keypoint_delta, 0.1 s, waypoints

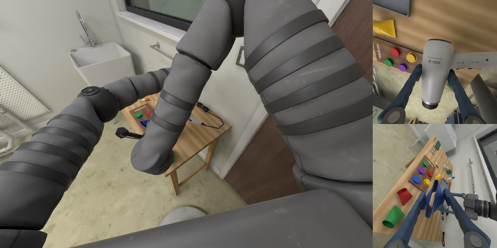R -140 405 346, -24 51 83, 17 -82 55, 47. L -63 495 497, -24 97 0, 70 18 -69, 69. Camera 643, 0 76 65, 100 0 0

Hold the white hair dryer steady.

R506511515502489508495503496 L494493493489493485486496452
